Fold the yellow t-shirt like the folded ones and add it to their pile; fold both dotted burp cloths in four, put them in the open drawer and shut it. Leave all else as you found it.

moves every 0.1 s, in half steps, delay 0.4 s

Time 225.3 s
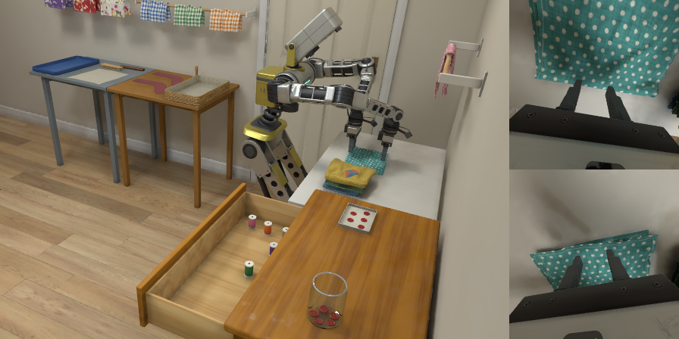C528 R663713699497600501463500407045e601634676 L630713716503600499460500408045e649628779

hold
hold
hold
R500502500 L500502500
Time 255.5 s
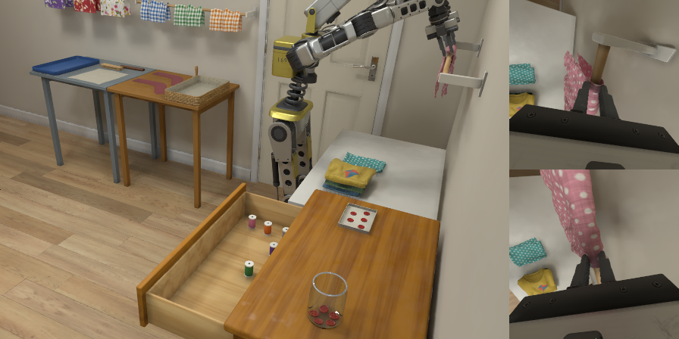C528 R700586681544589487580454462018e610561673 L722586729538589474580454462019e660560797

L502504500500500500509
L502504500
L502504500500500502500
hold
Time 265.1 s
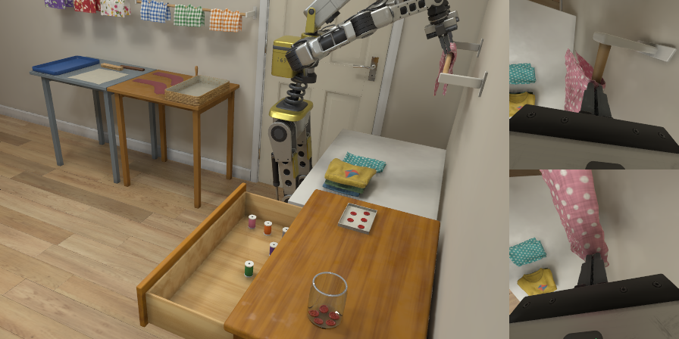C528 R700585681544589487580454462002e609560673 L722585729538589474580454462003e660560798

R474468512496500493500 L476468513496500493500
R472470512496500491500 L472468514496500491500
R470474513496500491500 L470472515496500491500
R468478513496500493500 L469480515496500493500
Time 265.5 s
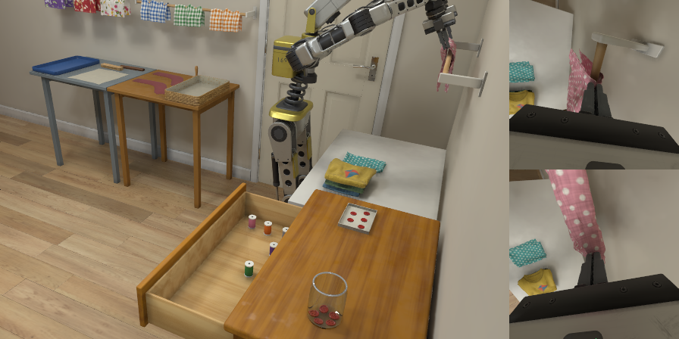C528 R696578682548586486578450462002e605557671 L719578731541586470578450463003e658557803

R469486515496500493500 L469488515496500493500
R469494515497500495500 L469494515497500495500
R467498518497498495500 L467498516497500497500
R465500516 L465500518497500497500
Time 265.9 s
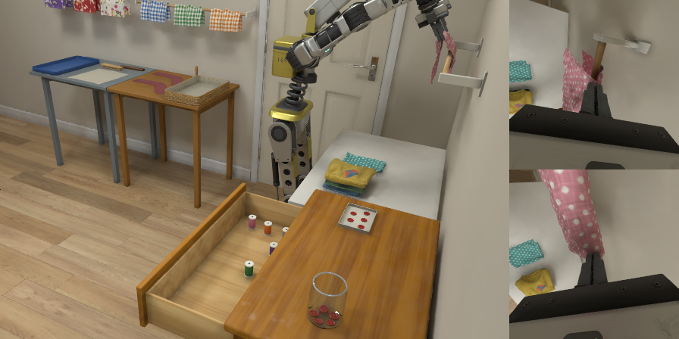C528 R690572685554583484575444464002e598553667 L713572734547582468574444464003e656554811

R463500516499500496500 L463500518499500496500
R461500519499502496500 L461498519499500496500
R461498519497500497500 L461500517499500496500e483494533
R463500516497500497500 L463500516497500497500e483494533
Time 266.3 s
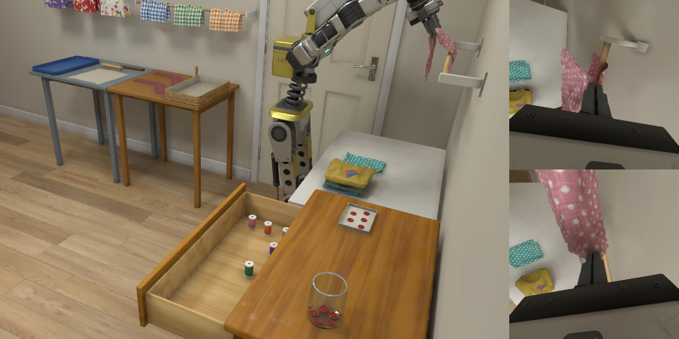C528 R682571689558580482572440466002e592551663 L705570737551579466572439466003e654553819

R465500516 L465500516
R467502516 L467502516500500498500
R467506516500500500500e477492497 L467508518
R467512518 L467512518
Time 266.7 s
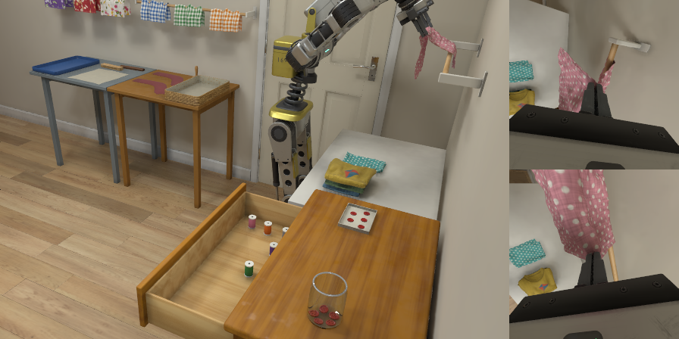C528 R675570692560578481570437466002e587549661 L698570741553577465570437466003e650552826

R467516518 L467516516
R469520515 L467520516
R468526513 L469524515
R469526515 L470526515
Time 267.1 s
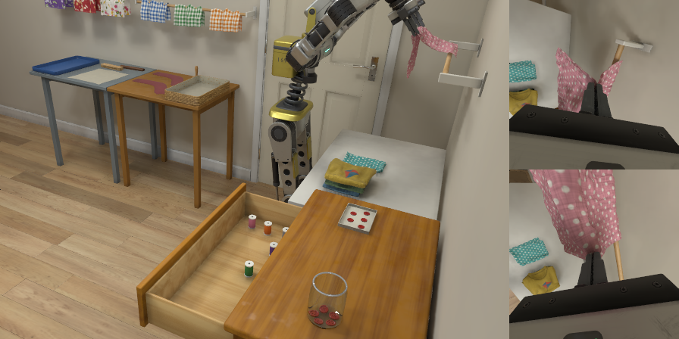C528 R668571696561577480570437466002e582547660 L691571744554576465569436467003e648553832

R472524514 L474526512
R478522511 L477522509
R485518507 L483518508
R489514505 L489512505
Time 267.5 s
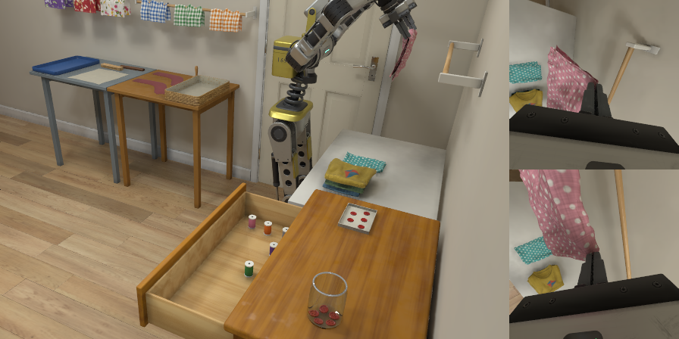C528 R661576699561577480570437466002e579548658 L684576748554576465569436467003e647555836

L495506503
R498502500
hold
hold
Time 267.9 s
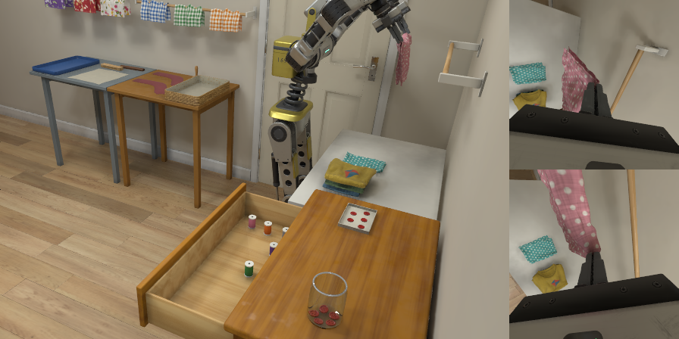C528 R657580701561577480570437466002e578548657 L679580750554576465569436467003e647556839

hold
hold
hold
hold
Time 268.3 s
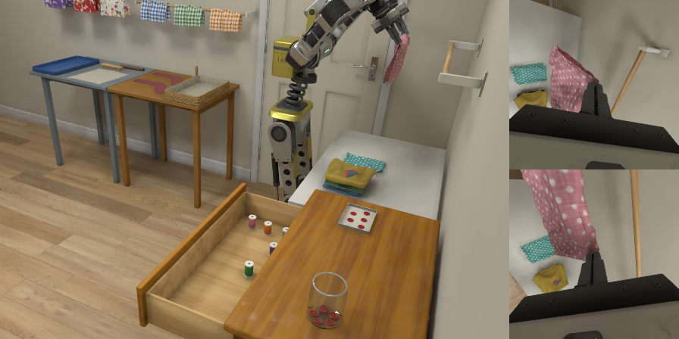C528 R656581701561577480570437466002e578548657 L679581750554576465569436467003e647556839

hold
hold
hold
hold
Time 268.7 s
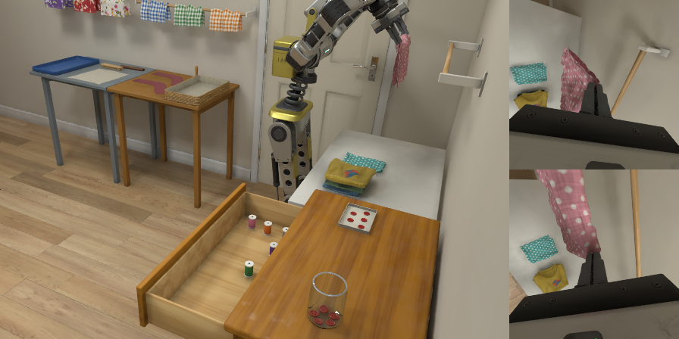C528 R656581701561577480570437466002e578548657 L679581750554577465569436467003e647556839

hold
hold
hold
hold
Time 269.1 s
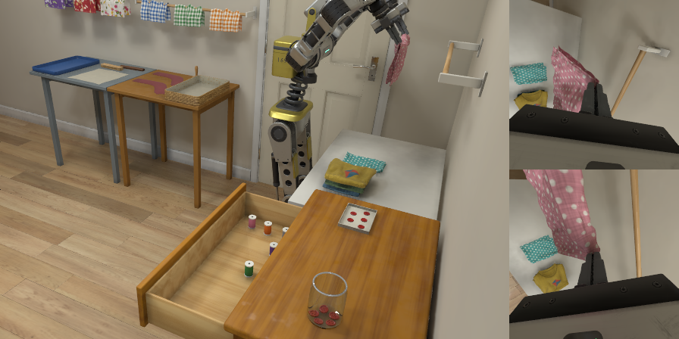C528 R656581701561577480570437466002e578548657 L679581750554577465569436467003e647556839

hold
hold
hold
hold
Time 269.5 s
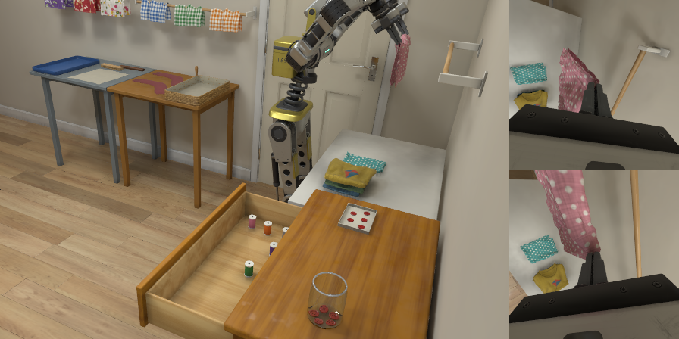C528 R656581701561577480570437466002e578548657 L679581750554577465569436467003e647556839

hold
hold
hold
hold
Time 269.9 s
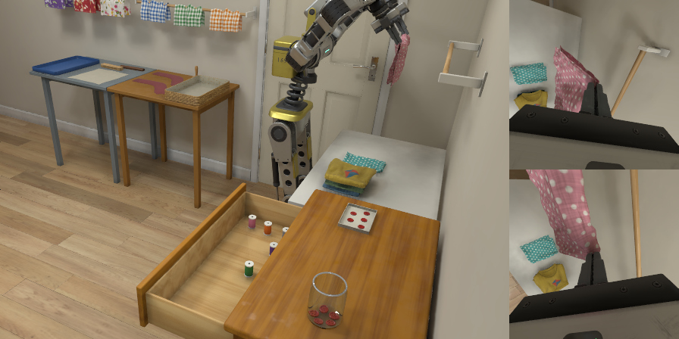C528 R656581701561577480570437466002e578548657 L679581750554577465569436467003e647556839

hold
B499500501
B493500511
B484500528
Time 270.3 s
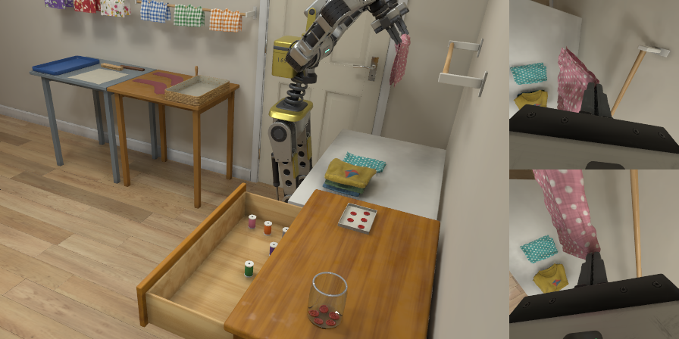C528 R656581701561577480570437466002e578548657 L679581750554577465569436467003e647556839

R497498505 L497500505 B476499543
B474499546
B479499538
B489500520
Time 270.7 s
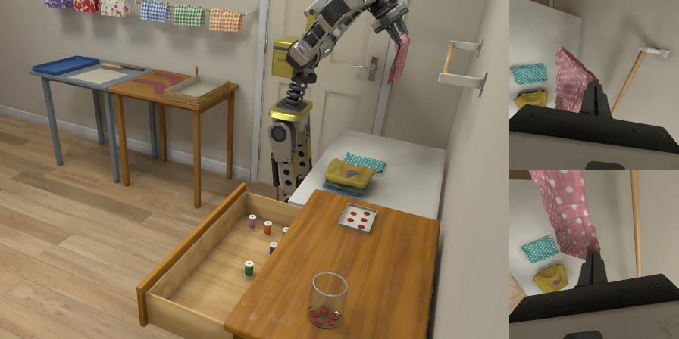C528 R656581703561577482571437468002e579548658 L678581752554577466570436468003e641556843

hold
L505502495
R502502498
hold
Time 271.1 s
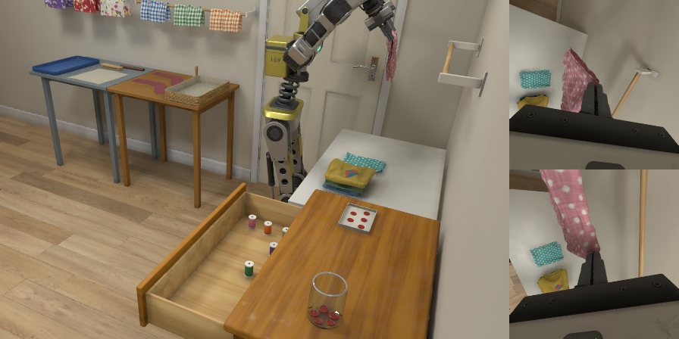C528 R652580720563577489574436477002e582548664 L667580771559576473573436477003e623556854

hold
hold
hold
hold
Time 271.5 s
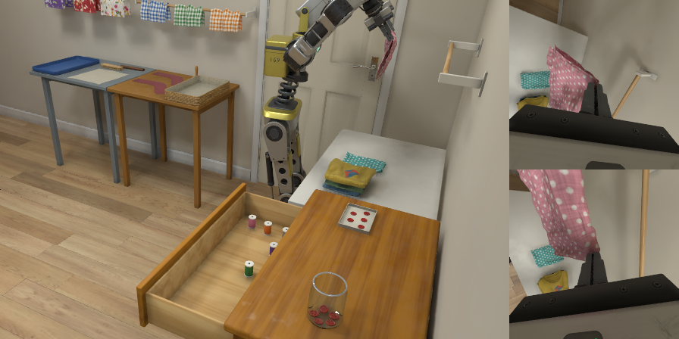C528 R653581719563577489574437476002e581548663 L669581770558577473573436477003e624556854

hold
R500506500e500506500 L500506500e500506500
R500518500e500518500 L500518500e500518500
R500530500e500530500 L500530500e500530500
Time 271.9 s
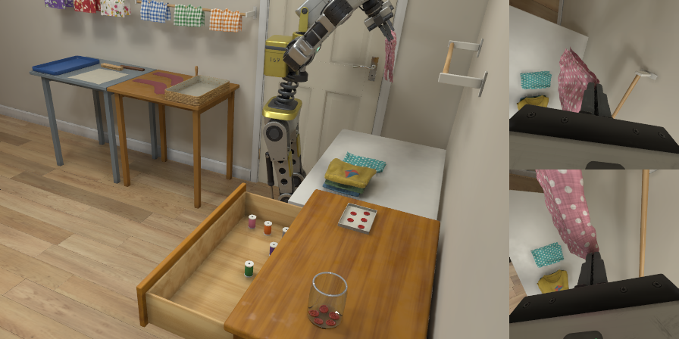C528 R653581719563577489574437476002e581548663 L668581770558577473573436477003e624556854

R500540500e500540500 L500540500e500540500
R500550500e502546498 L500550500e500546502
R500552500e502546498 L500552500e502548502
R502548500e500544498 L500550500e502544502
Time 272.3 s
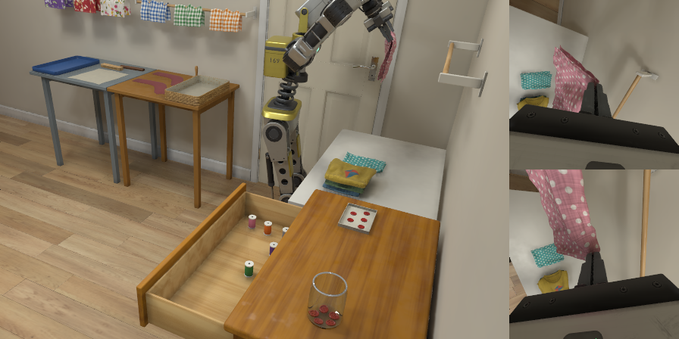C528 R653584719563577489574437476002e582551663 L668583770558577473573436477003e624560854

R500542500e500542500 L500542500e500542500
R500540500e500542500 L500540500e500540500
R500540500e500540500 L500540500e500540500
R500538500e500540500 L500538500e500540500
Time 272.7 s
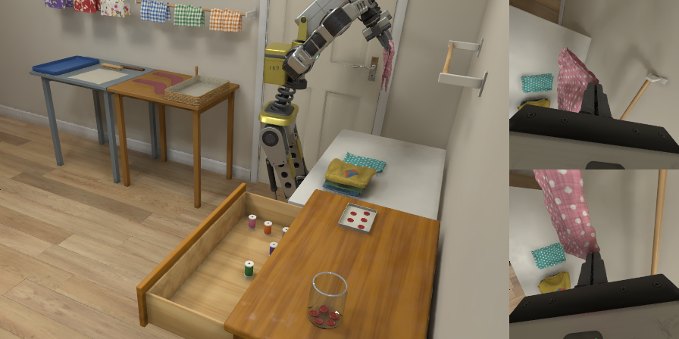C528 R653595719563577489574437476002e582561663 L668595770558577473573436477003e624569854

R500540500e500540500 L500540500e500540500
R500540500e500540500 L500540500e500540500
R500538500e498540500 L500538500e500540498
R500540500e498542500 L500540500e500542500
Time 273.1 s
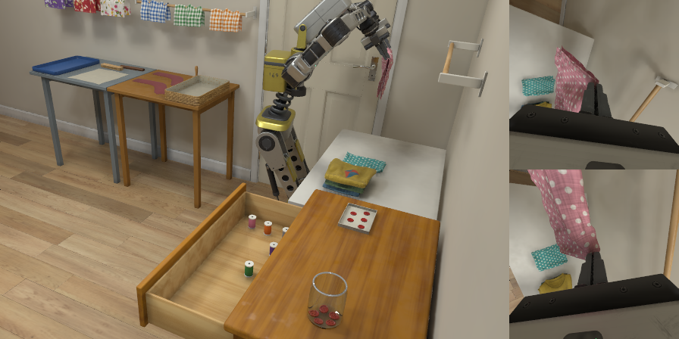C528 R653603719563577489574437476002e582570663 L668603770558577473573436477003e624578854

R500544500e500542500 L500544500e500542500
R500542500e500542500 L500542500e500540500
R500540500e500542500 L500540500e500540500
R500536500e498540500 L500536500e500540498
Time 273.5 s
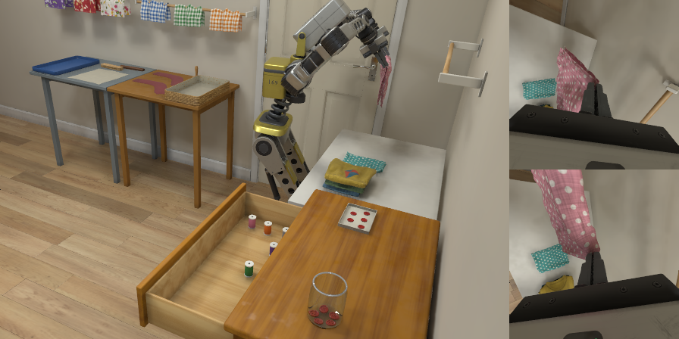C528 R653611719563577489574437476002e582578663 L668611770558577473573436477003e624587854

R500530500e498538502 L500528500e497538497
R500518500e498526502 L500518500e498526498
hold
hold
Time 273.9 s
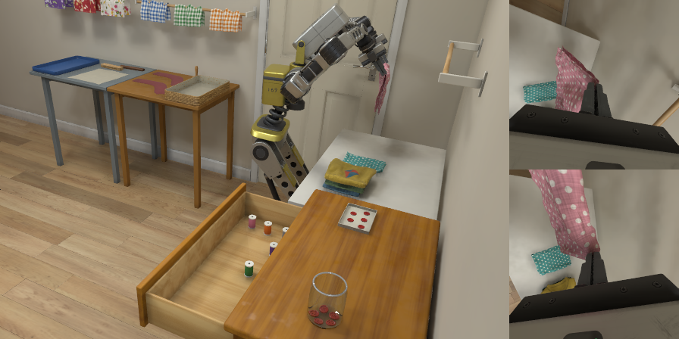C528 R653621719563577489574437476002e582587663 L668621770558577473573436477003e624595854

L500500500
R500502500
hold
hold
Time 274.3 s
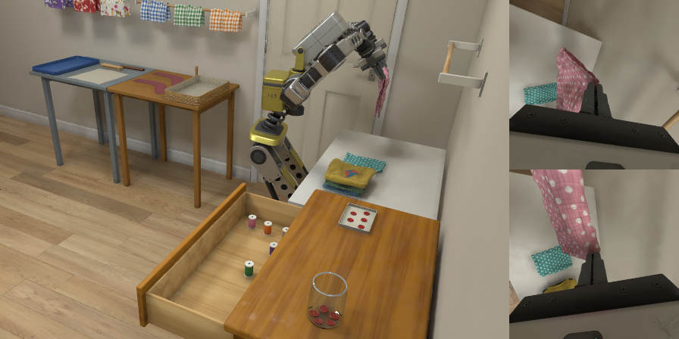C528 R653623719563577489574437476002e581590663 L668623770558577473573436477003e624599854

hold
hold
R500502500 L502502500500500500497
R506506501 L508506498
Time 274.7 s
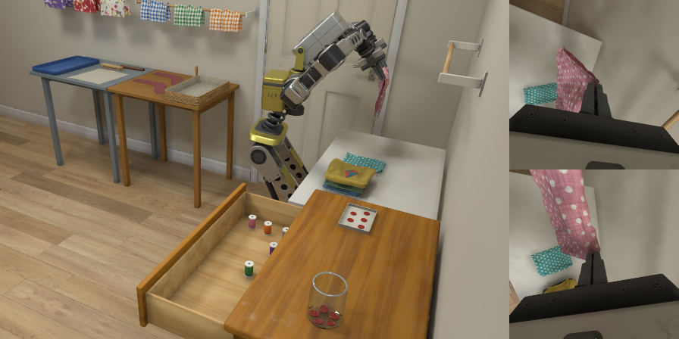C528 R653623719563577489574437476002e581590663 L669623770558577473573436477003e624599854

R512512499500502500500 L518512498500502500500
R520520500500504500500 L530520495500504502500
R524524499500504500500 L538526494500506502500
R526528498500504502500 L539528493500506500500
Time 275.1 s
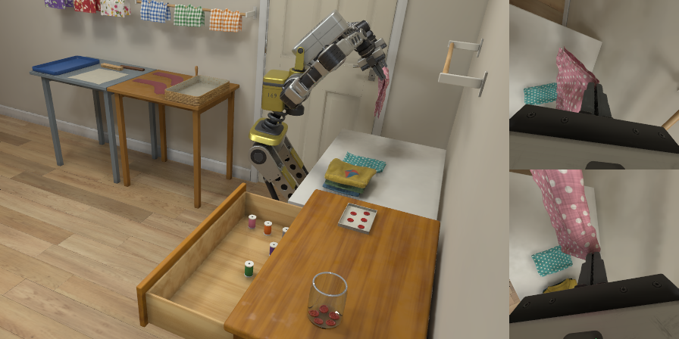C528 R653623719563577489574437476002e582591663 L669623770558577473573436477002e624599854

R526528498500506500500 L538528494500504500500
R524528499500506500500 L538528494500504500500
R526530496500504500500 L538530494500506500500
R526530496500504500500 L536530494500506500500
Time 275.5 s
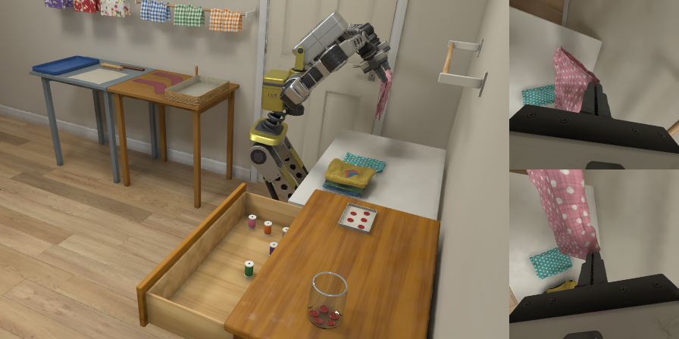C528 R657628718562577488573437474002e585592664 L675628769557577471573437474002e628602853

R526530496500504500500 L533530493500504502500
R524530497500506500500 L531532491500504502500
R523532495500506502500 L533532491500504500500e513510493
R523532495500504502500 L531532493500506500500e511510493
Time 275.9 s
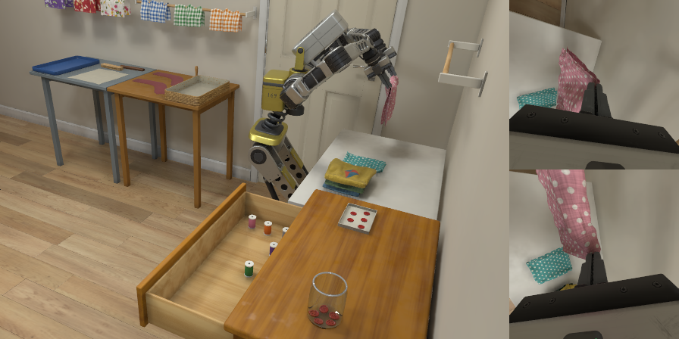C528 R663634718561578485573438472002e590594666 L683634767555578469572437471002e632605852

R525534492500504500500 L529532492500506500500
R525534490500504500500 L528534490500506500500
R523534491500504500500 L528534490500504502500
R525536490500504502500e515510505 L528536490
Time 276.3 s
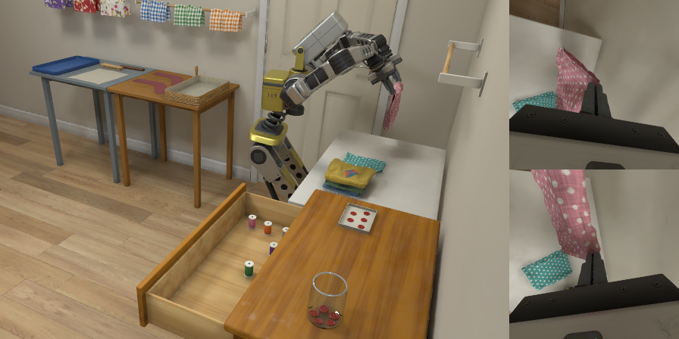C528 R668641717560578483572438469002e594596667 L690641765553578468572438469002e635607850

R526536490502502502500 L528538490500500502500
R530538489502500502500 L530538487500500502500
R530540487 L530538487500500502500
R528542488501500504500 L528540488500500502500
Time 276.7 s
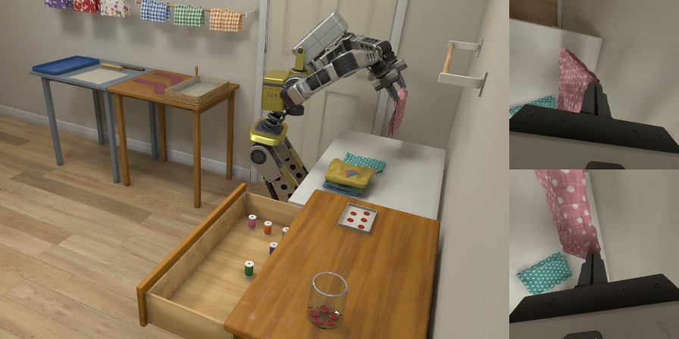C528 R673648715559579481571439466002e598599668 L696648763551579466571439466002e638610847

R525540490 L525542490503500503500
R521540491501500504500 L521540491
R515540495 L515540495500500502500
R506540499502500502500 L504540499501500504500
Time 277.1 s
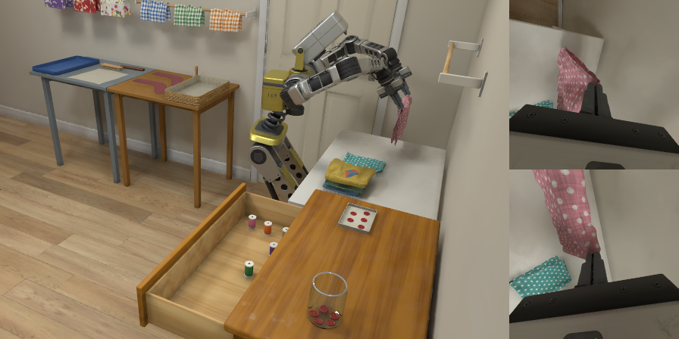C528 R679656713558580482572440465002e602603668 L702656761550580467573440466002e642614843

R495538503502500502500 L495538503e502506500
R483538506503500503500 L483538508501500504500
R474538512501500504500 L474536512
R470538515501500504500e502500502 L469538515503500503500
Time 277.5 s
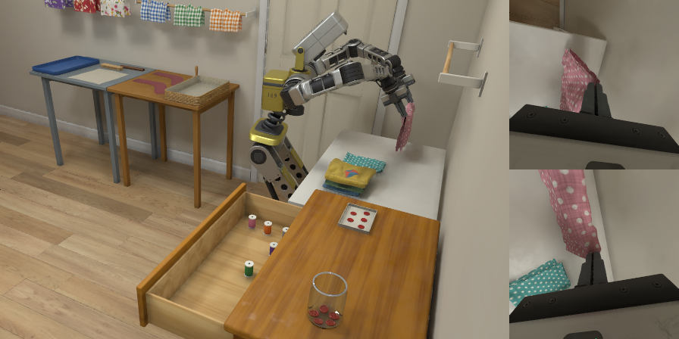C528 R683665711556581483574442465002e605608668 L706665759548581467574442465002e645617840

R469538515501500504500 L469538515503500503500
R469534515503500505500 L470536515503500505500
R470536515503500505500 L470536515501500506500
R470536515503500505500 L470536515503500505500
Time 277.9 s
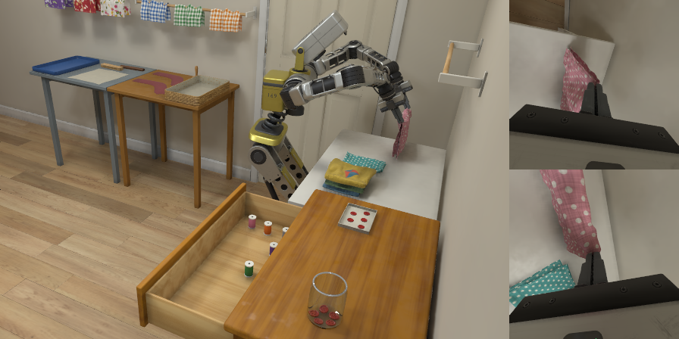C528 R679673713554583484575444464002e606610668 L702673761546583468575444464002e644618843

R470536515 L470536515503500505500
R469534515501500504500 L470534515
R469534515501500506500 L469534515501500504500
R469532515503500505500 L469534515501500506500
